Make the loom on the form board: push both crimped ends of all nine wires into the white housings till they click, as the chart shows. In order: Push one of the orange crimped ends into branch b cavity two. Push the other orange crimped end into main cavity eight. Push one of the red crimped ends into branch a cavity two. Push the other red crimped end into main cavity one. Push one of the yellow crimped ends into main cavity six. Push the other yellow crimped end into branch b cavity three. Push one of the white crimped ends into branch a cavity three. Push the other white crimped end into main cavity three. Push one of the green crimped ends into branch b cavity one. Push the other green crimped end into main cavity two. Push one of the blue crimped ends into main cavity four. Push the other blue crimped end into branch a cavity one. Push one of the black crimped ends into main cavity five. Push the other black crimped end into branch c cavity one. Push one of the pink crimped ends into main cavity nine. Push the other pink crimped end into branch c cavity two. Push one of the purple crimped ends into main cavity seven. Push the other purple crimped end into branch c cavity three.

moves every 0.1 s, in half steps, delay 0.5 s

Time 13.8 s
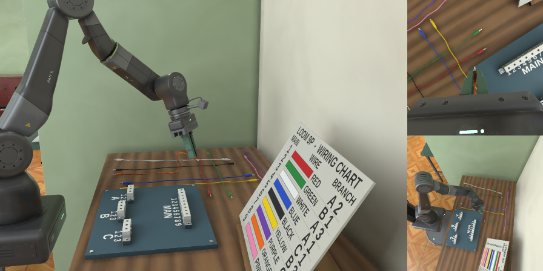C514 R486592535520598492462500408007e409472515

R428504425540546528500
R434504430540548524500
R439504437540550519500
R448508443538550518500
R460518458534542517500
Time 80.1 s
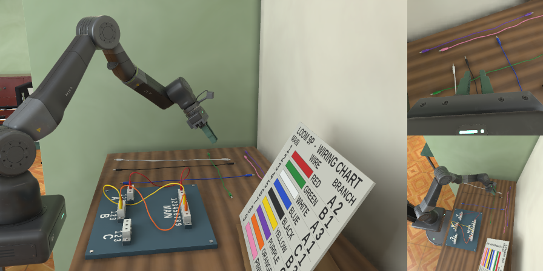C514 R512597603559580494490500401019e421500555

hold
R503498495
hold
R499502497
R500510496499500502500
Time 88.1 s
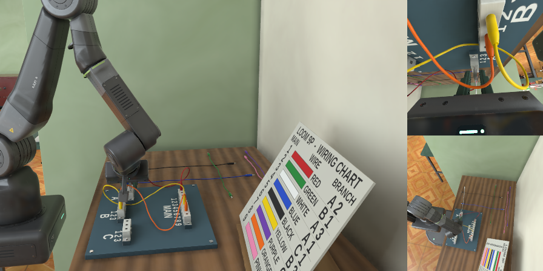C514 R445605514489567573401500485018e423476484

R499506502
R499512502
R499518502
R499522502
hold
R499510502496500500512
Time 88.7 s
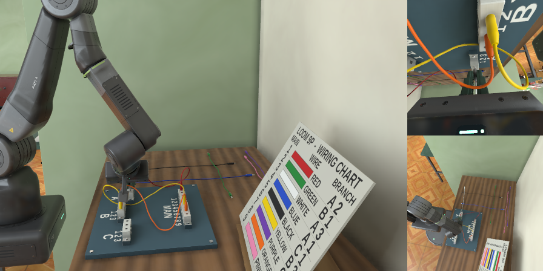C514 R444605514489567573401500485007e423477484

R499506502
R499500502
hold
hold
R498498499
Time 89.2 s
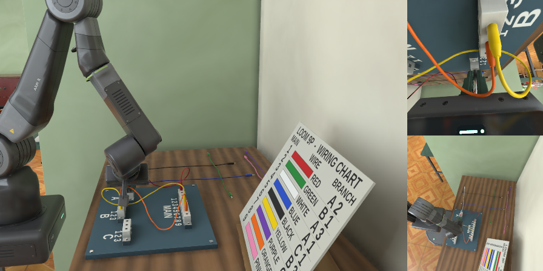C514 R444607514489566574401500485007e426478483

hold
hold
hold
R500478487499516502500
R502456474498532504500
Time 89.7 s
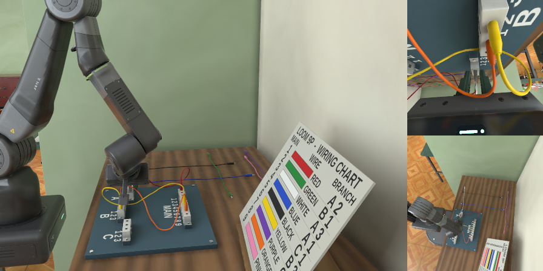C514 R445607514489568573401500485019e425478484

R496446485499542511500
R493448505501544521500
R490454526502542528500
R486462542504542533500
R482474556507540541500
R481484566510538547500
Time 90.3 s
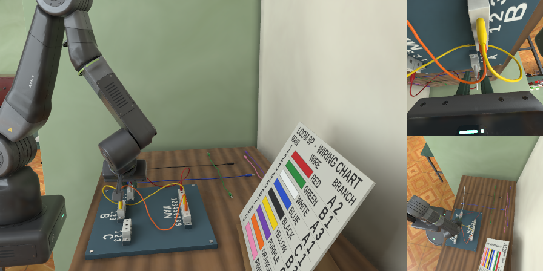C514 R445601510499568573400497501019e413472483

R481494575510534552500
R479500579507532554500
R479504579506530556500
R478504578504530555500
R478502581501530556500
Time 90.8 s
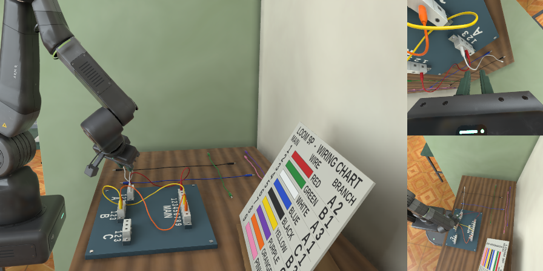C514 R441591521507567574414466539019e399466489

R478502581501530556500
R478504581501530556500
R478504578499530557500
R479504579497530556500
R479504579495530556500
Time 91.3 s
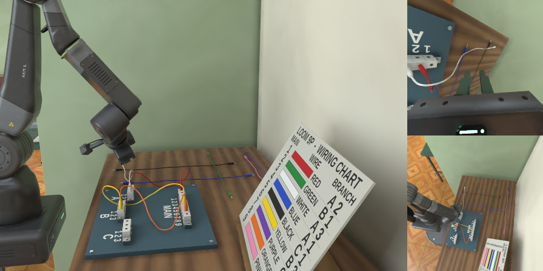C514 R436591542496564577458429557019e401467498

R479502579493530555500
R478502578493532555500
R478504576493532556500
R479508574491530556500
R482516574489530555500
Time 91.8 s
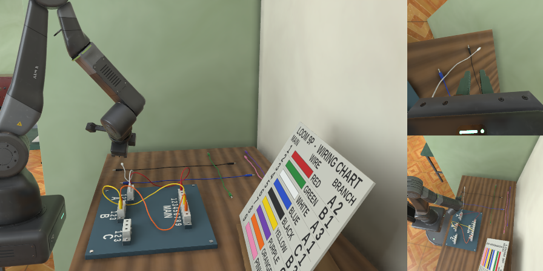C514 R430592565485560579517423562019e405470509

R481530571487530554500
R483550563484528552500
R484564555483524549500
R488562543485520540500
R490550531489514528500
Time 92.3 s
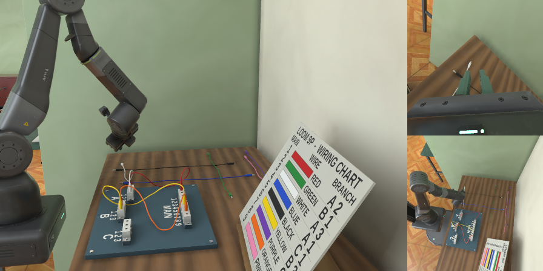C514 R424594586477557579569452554019e408474521

R493526514493508514500
hold
hold
hold
hold
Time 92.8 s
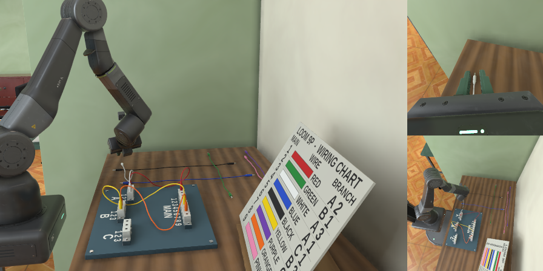C514 R420609602470557576592495540019e417486538

hold
R500498496
hold
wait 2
R499510497498500499500
R499522497494500499500
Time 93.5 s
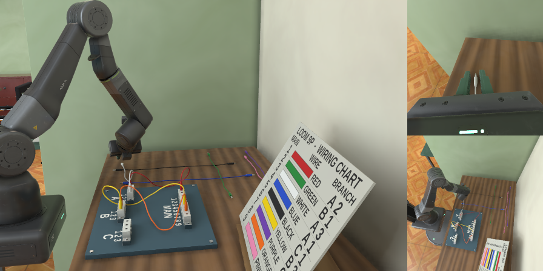C514 R419611603469558576593500538019e417486539

R498526499494500499500
R498524499495500497500
R499518497
R499510497
hold
hold
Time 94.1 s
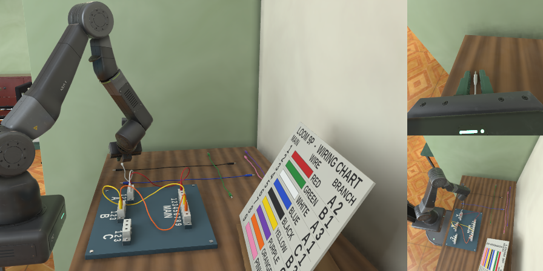C514 R420614603470560574593500538019e418488541

R499498497500500500481
hold
hold
hold
hold
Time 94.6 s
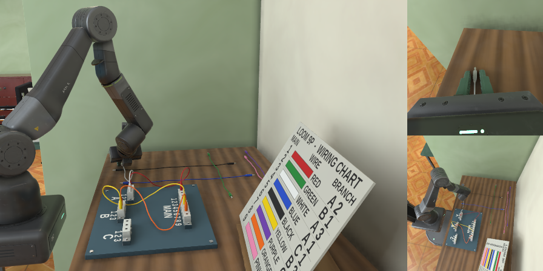C514 R420618602470562573593500538019e419490543

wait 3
R508474484501502498500
R519450469500502496500
R527436453499500493500
R533432445495498491500
R541430438489498490500
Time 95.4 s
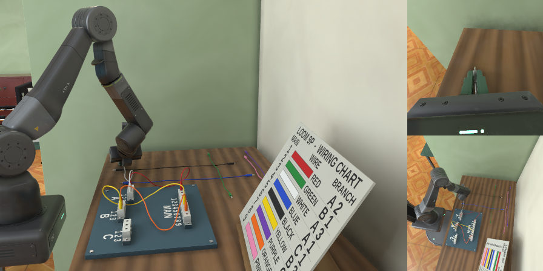C514 R420618602470562573593500538007e419490543

R545430431484498488500
R548428425481498484500
R551424423480498481500
R552420421477502478500
R553418419476506475500
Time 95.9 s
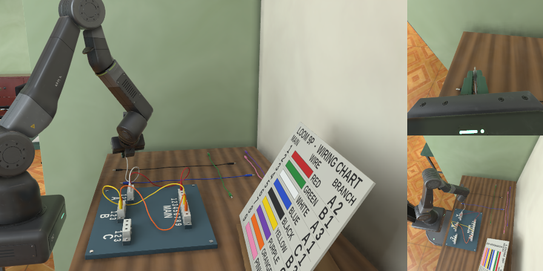C514 R427603592474565572593496538007e410476526

R553416419475508474500
R556414418476512473500
R558412417474516472500
R557412414474520472500
R561420412470524470500
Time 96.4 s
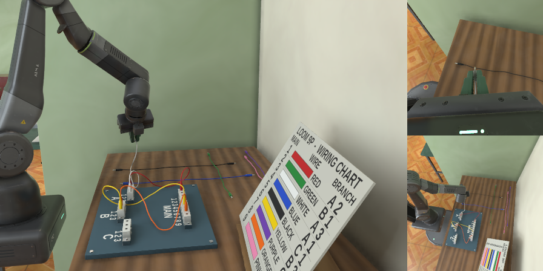C514 R441582571486580558591487539007e390465506

R564434405465528472500
R572466397457534479500
R578496391452538485500
R578514389449538486500
R575526392446536487500
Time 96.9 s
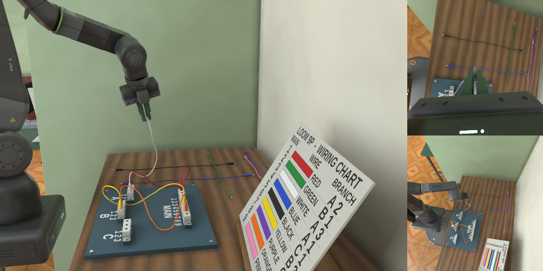C514 R456559548515591538591473531007e370462492

R561556412449528495500
R545586435455518505500
R526610466463508516500
R508622488472502522500
R498618499478500523500
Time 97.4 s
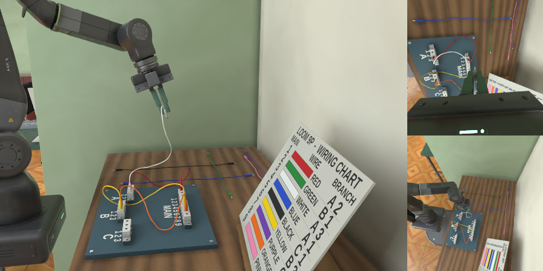C514 R476554519535593489593467514007e379463497

R497604501483498521500
R497586501489498519500
R498572499492500516500
R498556499495500511500
R498540499496500507500
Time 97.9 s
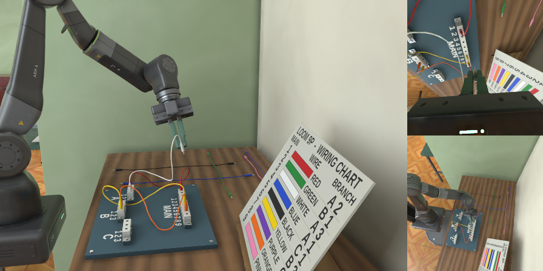C514 R484581507522586454598482513007e408472513

R496520498498500504500
R498506499
R498500499
hold
hold
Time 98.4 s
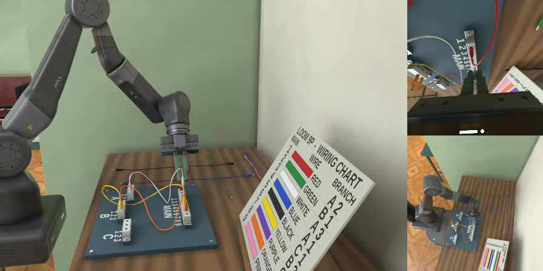C514 R484601507510583446599498515007e424482522

R498500499
R496502500
R496502500
R496502500
R498508499
R498510499
R498508499500500500500
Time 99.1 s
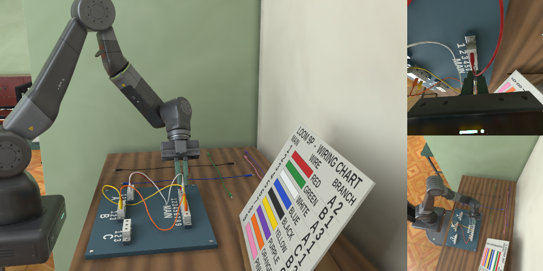C514 R484603507509583445599499515007e424483523

hold
hold
hold
R498508499
R498514499
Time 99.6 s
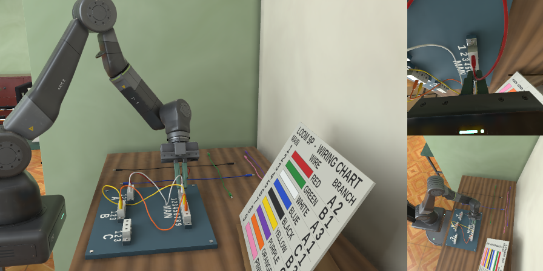C514 R483605507509583445599499515007e425484524

R498518499
R498522499
hold
R498510499504500502512
R498504499
R498500499
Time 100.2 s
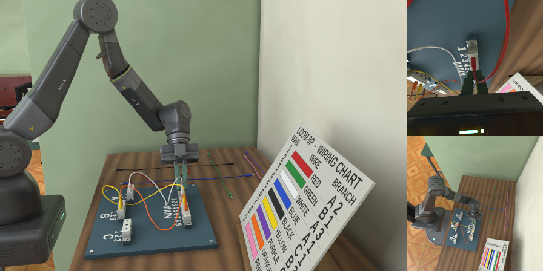C514 R483606507509582444599499515007e426485524

hold
hold
hold
hold
hold
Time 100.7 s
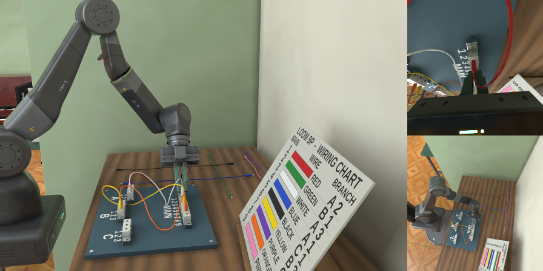C514 R483607507509583444599499515007e427485524

R497476516506498496500
R498452537512498493500
R499440557522500491500
R503442572530500493500
R509446591539502497500
R516456608547502500500
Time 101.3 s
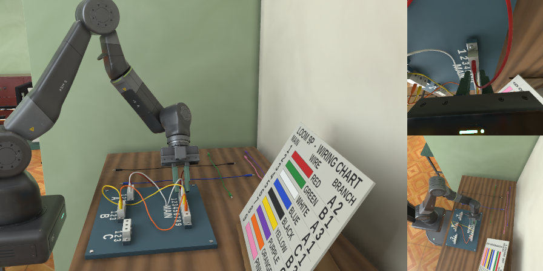C514 R483607508509583446599499515019e425483524

R520476623548500506500
R522492633549500508500
R525502637550500511500
R526506635552498512500
R526506635552496512500
